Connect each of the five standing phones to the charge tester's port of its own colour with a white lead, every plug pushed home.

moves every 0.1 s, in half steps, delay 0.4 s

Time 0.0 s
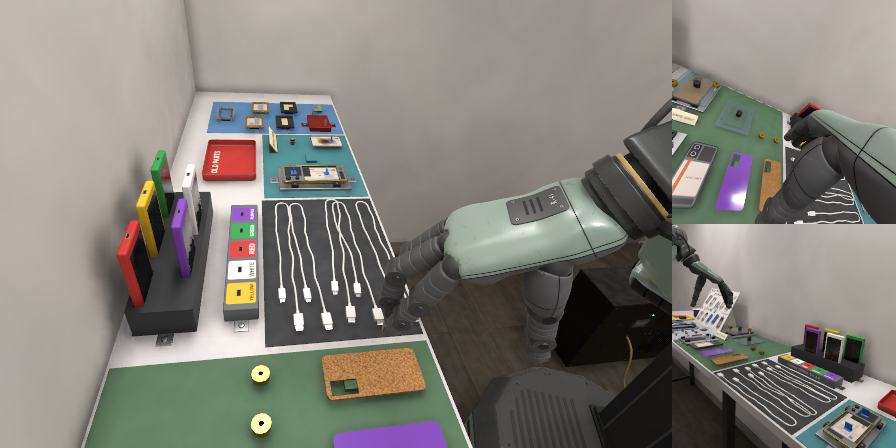C537 R536574309500600500402500521115t519487648i527625649m505626650r484626645e618578338

hold
Rm500498500
Ri497500500m500477498r500488501
Ri495500500m501448482r500451492
Ri493500499m502436455r502430465
Rm502454450r503441438
Rm502480465r504473445
Rm501496486
Rm500498492r500500491
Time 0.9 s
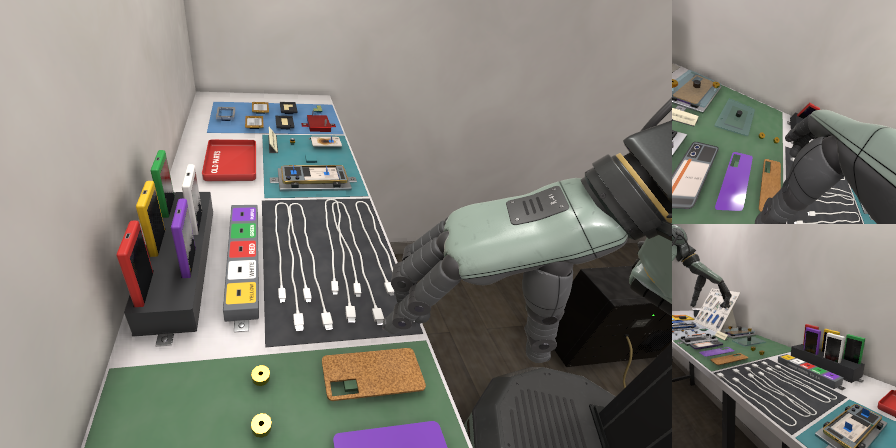C537 R536574309500600500402500521091t519487648i522623649m506572630r483575635e618578338

Ri500501500m500500494
R514508496500496500500t500503501i500497500
R534518490497492500500t500507501i500494500
R563532480494482498500t500510501i500491500
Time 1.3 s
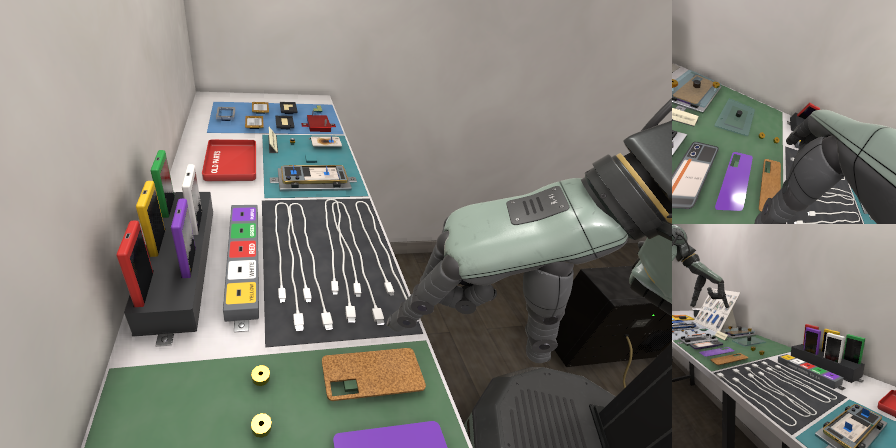C537 R536574309500600500402500521080t520487647i520621650m508553594r487549581e618578338

R590546473491470498500t500511500i500490500
R608556470488460498500t500510500i500490500
R619560468485450496500t500510500i500489498
R625558471482444493500t500510500i500489492
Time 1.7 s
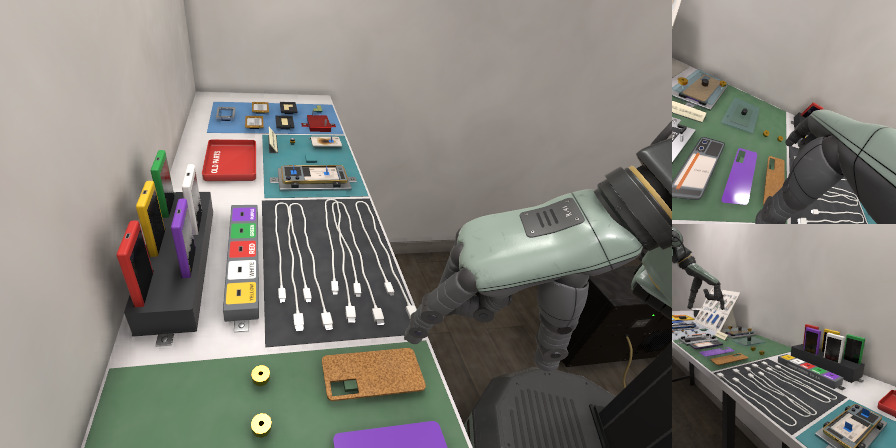C537 R543578307501600498401501514070t520494649i520614650m508553590r487548580e623584339

R628556473482442493500t500510495i501490486
R630552477484444494500t501511488i502491483
R632550481484448494500t501510484i502492488
R628544483487464494500t501507487i501491495
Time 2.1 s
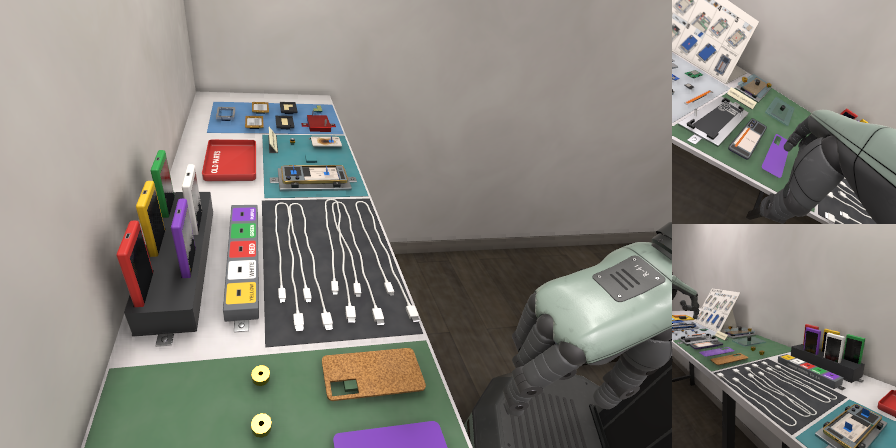C537 R569591299505599489402502478050t520507649i520599647m508553590r487548580e641599348

R621540488493482496500t501507491i501490499
R600530494497492497500t501508495i501495500
R571520499t501510498i501495500
R538510498t500508499i500497500
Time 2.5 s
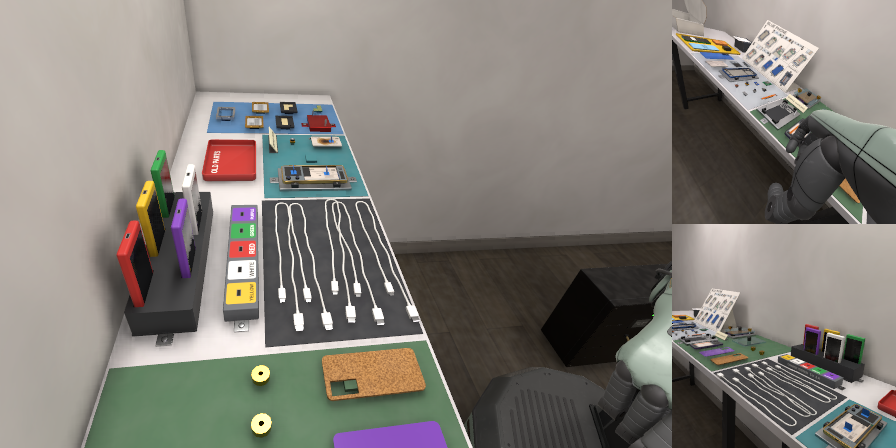C537 R598601295512597481416500445030t521521633i522587630m508553590r487548580e661609361

R514506499t500503500i500497500
Rt500501500
Rt500501500
Rt500503500
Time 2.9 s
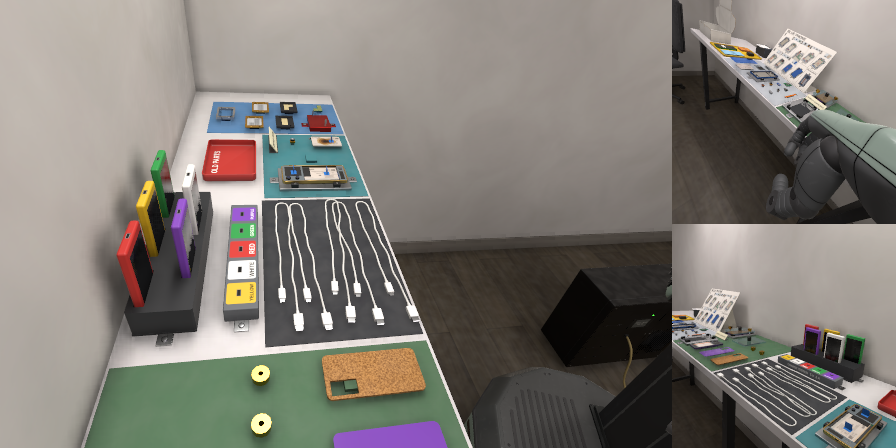C537 R614606294513597480418499442016t522531629i523579630m508553590r487548580e673612368

Rt501503499i501496499m500500499r500500499 B503500497
Rt500501500i500499500m500499500r499500500 B511500488
Rt500502499i500498499m500500499r500500499 B522500476
R493500502t499500500i500502500m500500501r500500501 B533499465
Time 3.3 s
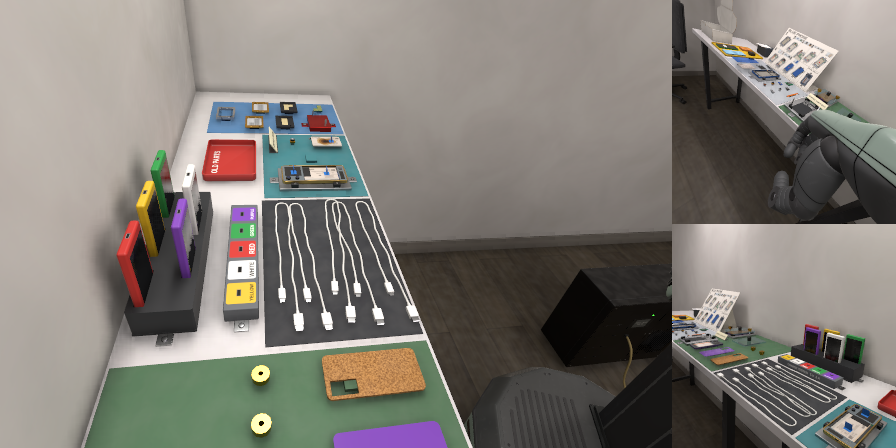C537 R614606294514597480418500442013t522533629i523578630m508553590r487548580e674612368

R492500504 B542498456
Rt500499501 B549498450
B553497446
B556497441
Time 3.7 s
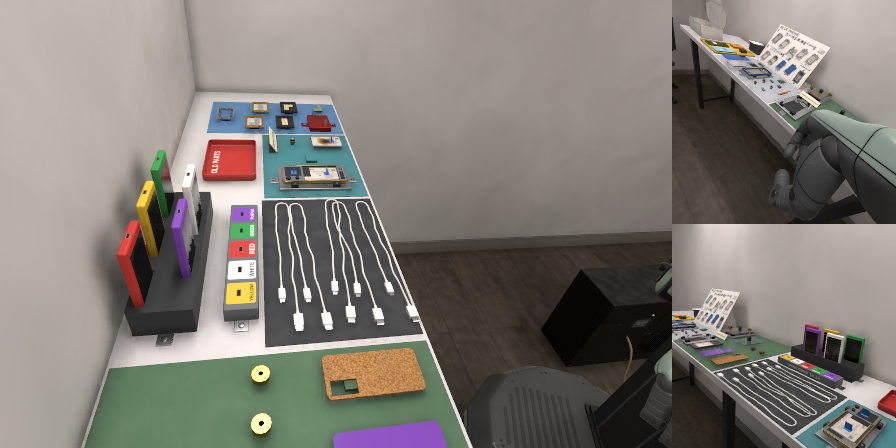C537 R601606302512597480415500448009t522536628i524576630m508552589r487548579e665612372

B556497442
R500500503 B554497445
B550497448
B544498455
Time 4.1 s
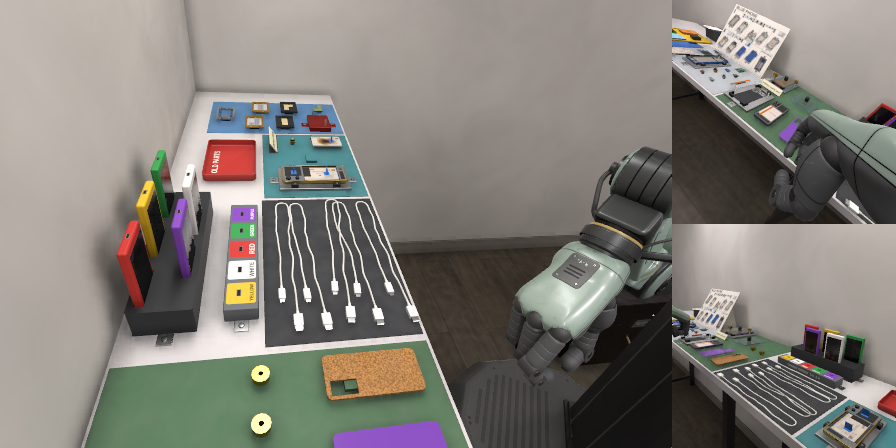C537 R568606327509597478407500463011t522535629i524578630m508552590r487548580e643612385

B536499464
B526499473
B516499483
R504498495
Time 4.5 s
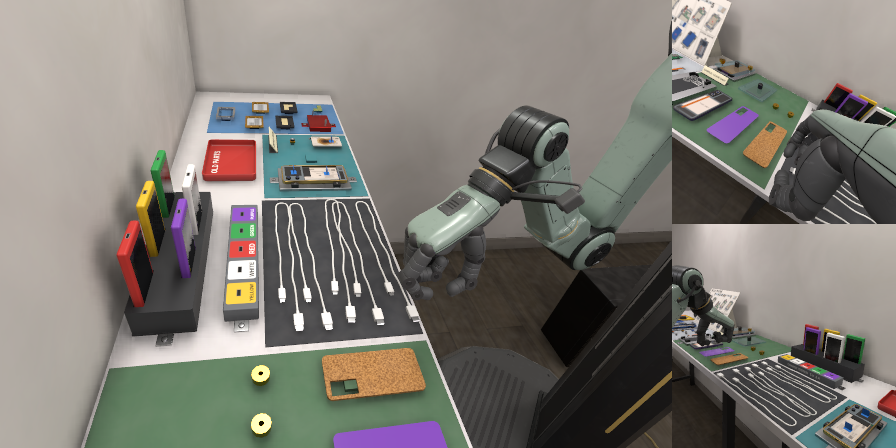C537 R541606356506597476402500478011t522535629i524578630m508552590r487548580e624612401

hold
hold
hold
hold
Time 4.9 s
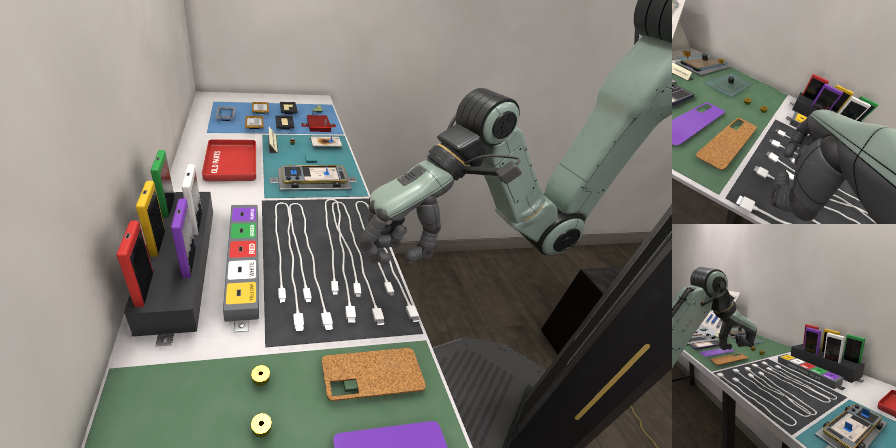C537 R533606367504597476401500484011t522535629i524578630m508552590r487548580e618612408

hold
hold
R501500498
hold
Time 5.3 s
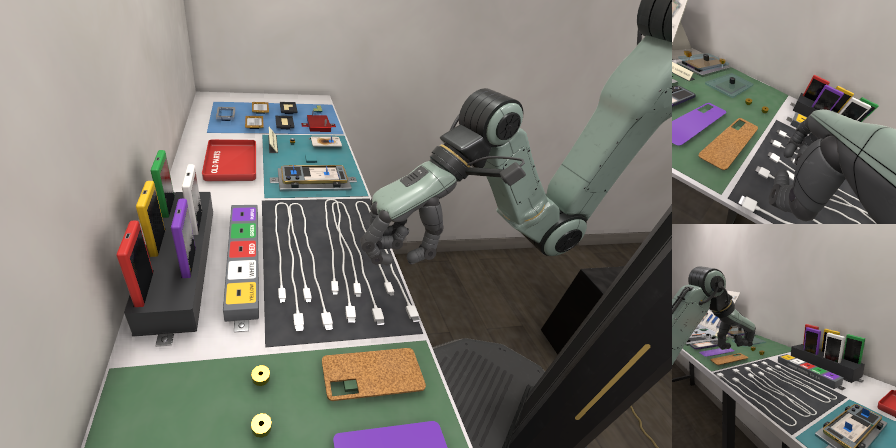C537 R533606366504597476401500484011t522535629i524578630m508552590r487548580e618612407

hold
R517516498497500497500
R535534492491498495500
R544558490488498495500
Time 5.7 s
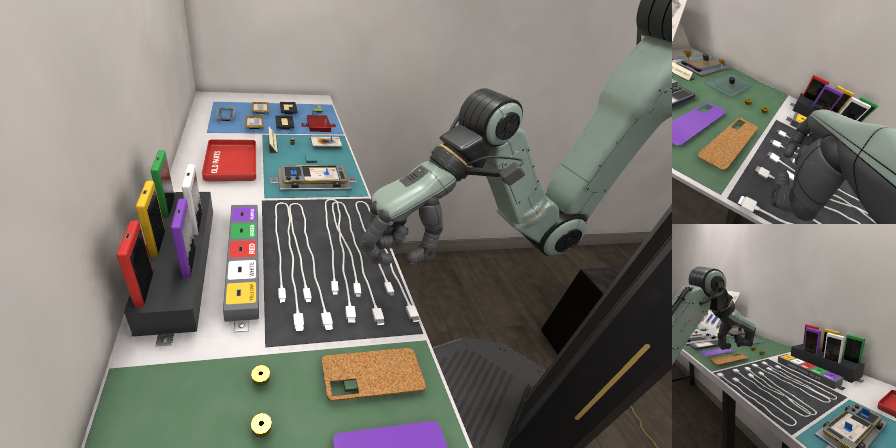C537 R533606366504597476401500484011t522535629i524578630m508552590r487548580e618612407

R543576494488498495500
R531570497491498495500
R515552497
R504528498498500499500
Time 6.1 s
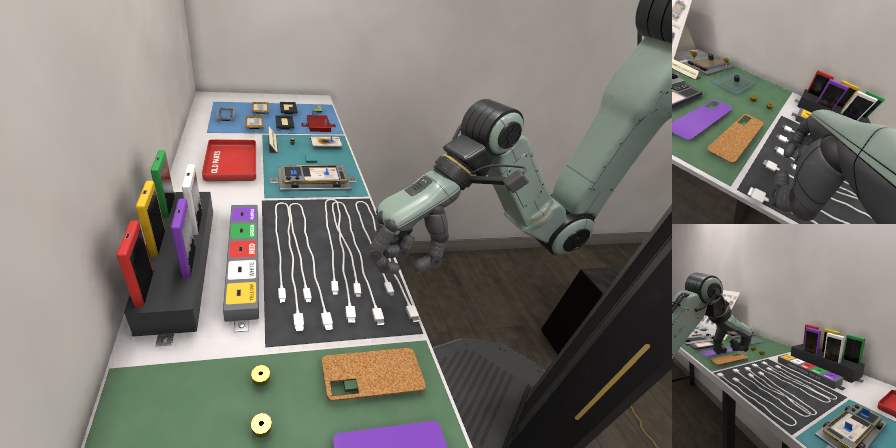C537 R539613365507596471402502483011t522535629i524578630m508552590r487548580e629613411

hold
R500500500
hold
hold
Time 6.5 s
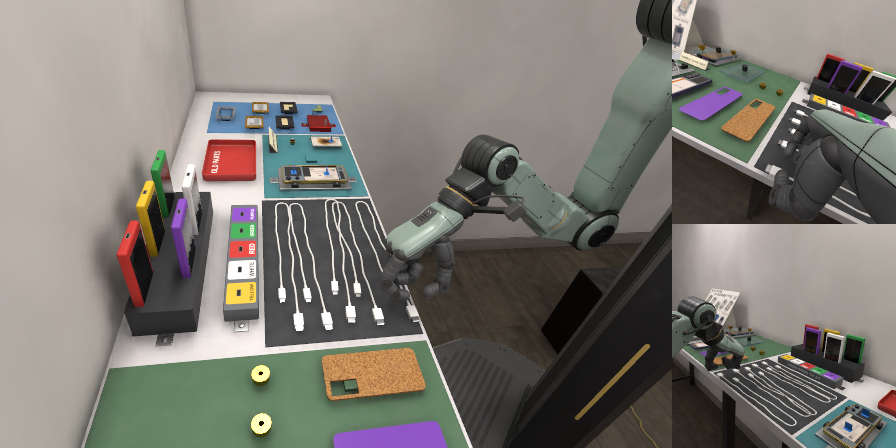C537 R544625364510594467402504482011t522535629i524578630m508552590r487548580e640612414

R499512502
R499524502499498502500
R500526500
R500524500
R500518500
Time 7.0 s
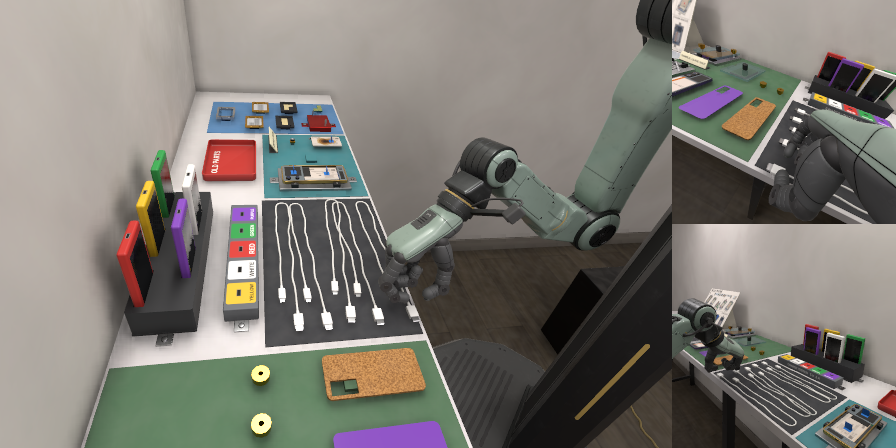C537 R544626364510594467402504482011t522535629i524578630m508552590r487548580e640612414

R500512500
hold
hold
hold
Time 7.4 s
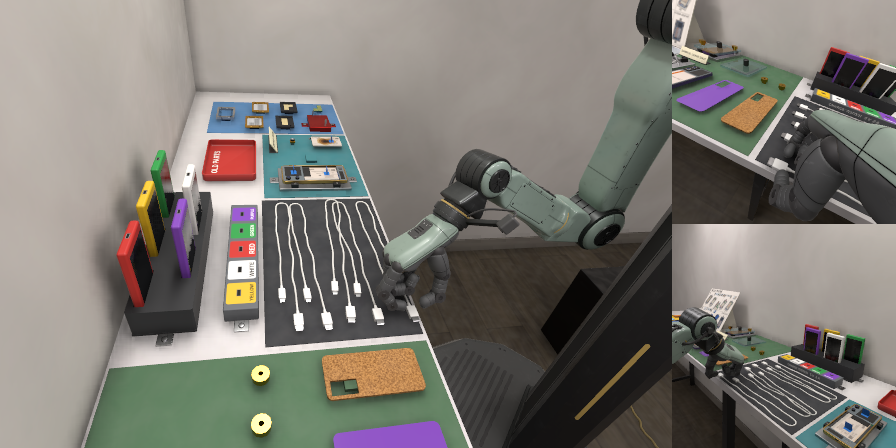C537 R544631364509594467402503481011t522535629i524578630m508552590r487548580e643612415

Rt500504500i500497501
Rt500505500i500496501
Ri500495500
Ri500495500
Ri501495500
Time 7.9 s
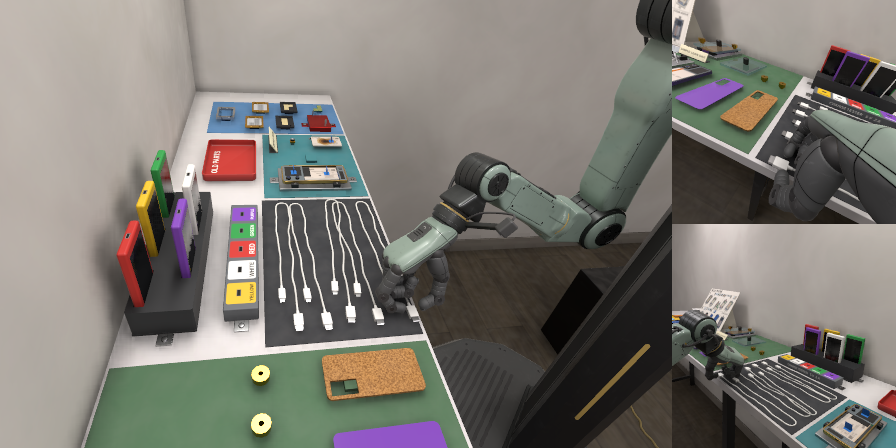C537 R544632364509594467402503481010t522535629i524577630m508552590r487548580e644612415

Rt500501500i501495500
Rt500502500i501494500
Rt500500499i500499499
R500500500t500503497i500497497m500500498r500500498
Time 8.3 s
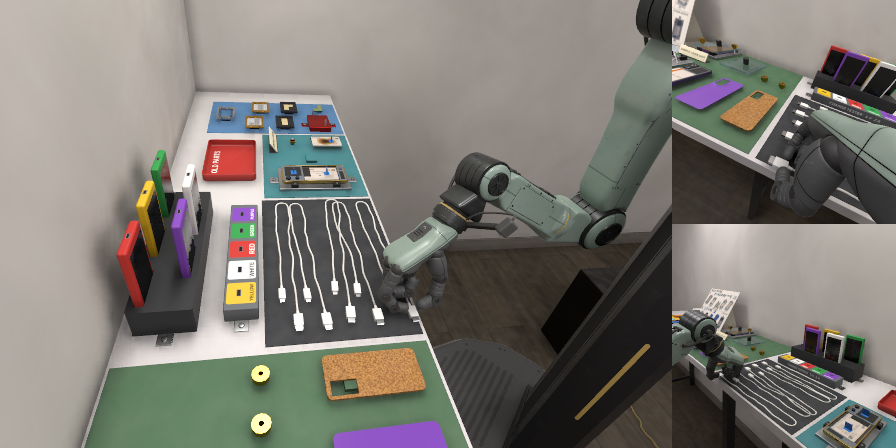C537 R544632364509594467402503481003t522540629i524571631m508552590r487548580e644612415

Rm500500496r500500496
Rt501505498i501495498
Rm500500496r500500496
Rt501506498i501494498m500500496r500500497
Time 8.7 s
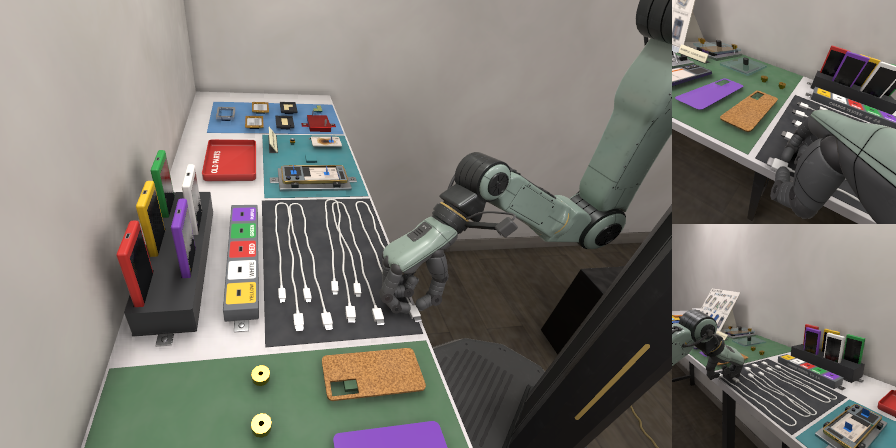C537 R544632364509594467402503481002t522540629i524570631m508552589r487548580e643612415

Rt500504499i500496498m500500496r500500497
Rm500500496r500501497
Rm500500497r500501497
Rm500501497
